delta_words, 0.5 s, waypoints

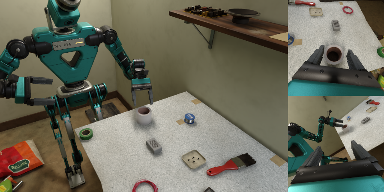R -383 449 708, 83 33 45, 31 39 -86, 94. L 3 589 830, 13 66 -74, -98 0 -17, 73. Camera 694, 1 55 83, 100 -1 0

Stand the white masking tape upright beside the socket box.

R right 0 L down 14 away 10 tipaway 0 open 20
